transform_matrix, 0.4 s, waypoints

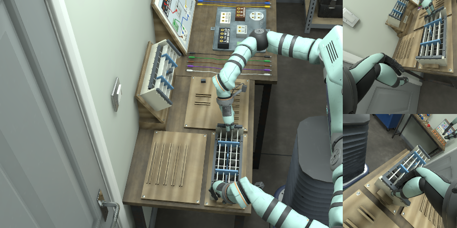R 467 -39 90, -8 -21 -97, -10 98 -20, 5, tips 14 27 106, 17 45 104, 4 44 103. L 480 348 187, 0 0 -100, -77 64 0, 14, tips 13 -26 104, 18 -53 106, 3 -53 106. Base. Camera 462 1104 1523, 13 -63 -76, -99 -14 -6
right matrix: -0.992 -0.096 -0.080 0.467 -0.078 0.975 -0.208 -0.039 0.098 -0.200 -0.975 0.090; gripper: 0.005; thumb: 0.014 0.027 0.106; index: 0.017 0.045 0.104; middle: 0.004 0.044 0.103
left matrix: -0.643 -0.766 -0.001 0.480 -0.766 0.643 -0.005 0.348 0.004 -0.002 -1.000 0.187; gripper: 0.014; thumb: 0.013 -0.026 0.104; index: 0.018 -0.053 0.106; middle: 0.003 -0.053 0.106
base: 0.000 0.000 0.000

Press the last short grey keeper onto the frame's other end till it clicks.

right matrix: -0.992 -0.096 -0.080 0.467 -0.078 0.975 -0.208 -0.039 0.098 -0.200 -0.975 0.082; gripper: 0.000; thumb: 0.020 0.074 0.075; index: 0.016 0.020 0.089; middle: 0.004 0.033 0.096
left matrix: -0.643 -0.766 -0.001 0.480 -0.766 0.643 -0.004 0.348 0.004 -0.002 -1.000 0.188; index: 0.018 -0.053 0.105; middle: 0.003 -0.052 0.105
